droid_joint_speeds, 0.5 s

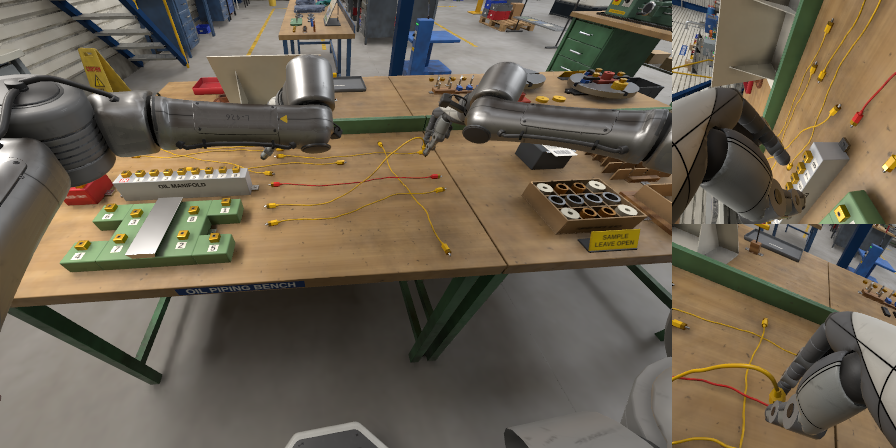R joints 71 76 -74 103 63 -48 70, 744 -357 162, 9 23 -97, 98 -18 5, 2, tips 16 38 135, 17 63 136, 7 49 67, -11 47 60. L joints 93 30 -83 94 51 -104 64, 719 63 210, 4 61 -79, -100 6 -1, 16, tips 15 -28 135, 16 -73 135, 7 -47 80, -11 -44 72. Torso joints 690. Base. Head -9 46. Camera 137 -14 539, 68 -10 -72, -15 -99 0

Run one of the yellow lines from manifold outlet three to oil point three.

[-0.13, 0.05, 0.12, -0.04, 0.26, 0.30, 0.07, 1.00, 0.000, 0.000, 0.000, 0.000, 0.000, 0.000, 0.000, 0.000, 0.000, 0.000, 0.000, 0.000, -0.10, -0.21, -0.46, -0.30, -0.28, 0.00, -0.18, 0.85, 0.000, 0.000, 0.000, 0.000, 0.000, 0.000, 0.000, 0.000, 0.000, 0.000, 0.000, 0.000, -0.001, 0.000, 0.000, 0.000, 0.00, 0.00]
